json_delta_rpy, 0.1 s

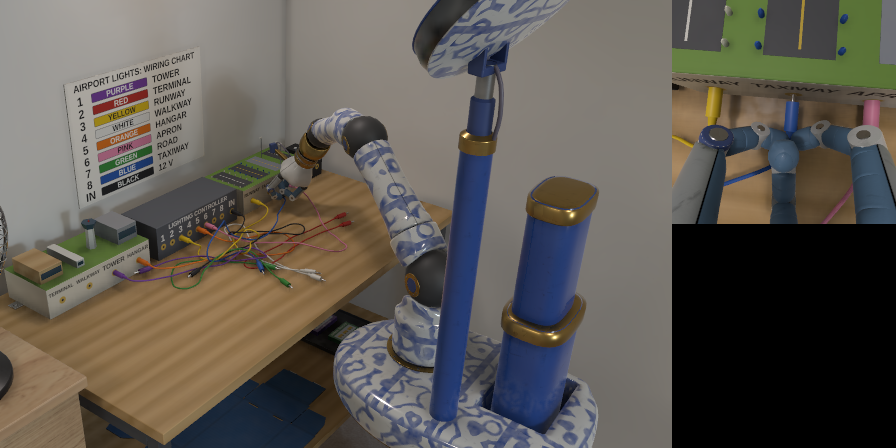R 679 -298 23, 50 5 -87, -36 -89 -26, 10, tips 0 -4 131, 9 10 131, 18 -10 95. Base. Camera -513 1217 960, 49 -74 -46, -82 -57 4

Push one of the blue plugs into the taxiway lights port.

{"arm": {"position": {"x": 1.7, "y": 0.1, "z": 0.1}, "rotation": {"roll": 0.0, "pitch": 0.0, "yaw": 1.8}, "grip": 0.04}}
